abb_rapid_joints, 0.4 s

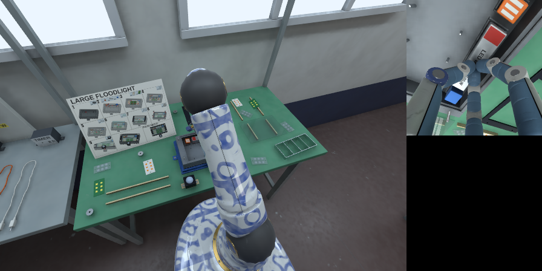R joints -14 39 -24 97 21 48 -20, 548 -34 874, 0 0 -100, 100 1 0, 1, tips 0 -7 147, 10 6 146, -7 4 147. Torso joints 518. Base. Camera 13 128 1537, 61 -19 -77, -29 -96 0
MoveAbsJ [-13.7,39.3,-24.2,97.3,20.7,47.8,-20.4], vmax, fine, tool0;
g_MoveTo 1.3;
Set_thumb [0.0,-6.8,147.5];
Set_index [9.8,5.9,146.4];
Set_middle [-6.8,3.7,147.4];
Set_torso [517.7];
Set_base [0.0,0.0,0.0];

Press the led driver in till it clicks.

MoveAbsJ [-13.5,40.3,-24.0,96.0,20.9,48.2,-20.2], vmax, fine, tool0;
g_MoveTo 0.0;
Set_thumb [0.0,-1.3,144.7];
Set_index [2.1,0.9,144.4];
Set_middle [0.6,-0.4,144.1];
Set_base [0.1,0.0,0.0];
